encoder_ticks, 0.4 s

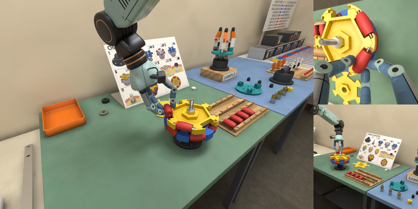R joints 4 33 78 -18 78 -46, 481 -116 130, -32 -28 -90, 59 68 -43, 20, tips 0 -30 148, 10 6 147, -10 5 147. Torso joints 211. Base. Camera 214 167 376, 62 -60 -51, -71 -71 -2
2099,2424,2930,1848,2937,1521,20,0,-30,148,10,6,147,-10,5,147,211,0,0,2048

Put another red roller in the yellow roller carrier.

2103,2439,2927,1854,2928,1526,5,0,-24,147,9,2,145,-9,2,146,211,0,0,2048
